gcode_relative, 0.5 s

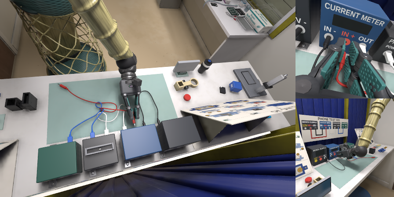R 884 -202 864, 76 -53 -37, -57 -82 0, 10. Base. Camera 980 -389 1426, -17 45 -88, 73 65 20

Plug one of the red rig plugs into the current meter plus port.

G91 G1 X4.5 Y-5.0 Z1.7 A0.0 B0.0 C0.5 S0.1
